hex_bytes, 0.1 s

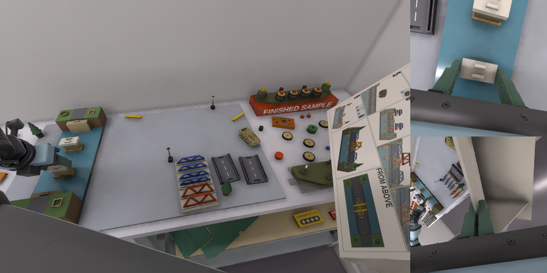R 461 147 229, -48 86 18, 81 51 -29, 3. L -456 478 340, -5 91 41, 99 -2 17, 58. Base. Head 15 46. Camera 1403, 0 72 69, 100 0 0

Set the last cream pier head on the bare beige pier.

800800800800800800F848038007FA8008008005C7800800800800800
